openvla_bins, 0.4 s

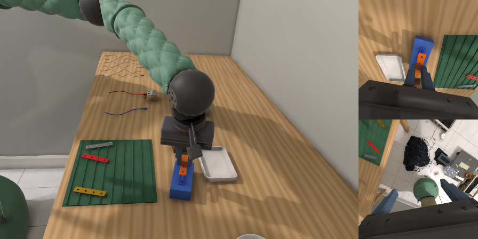R -480 -118 604, -8 87 49, -66 32 -68, 110. L 13 97 697, -5 71 70, -99 -12 5, 15. Camera 498, 8 -87 -49

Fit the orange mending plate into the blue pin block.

128 128 128 128 128 128 255 127 130 130 128 128 128 0
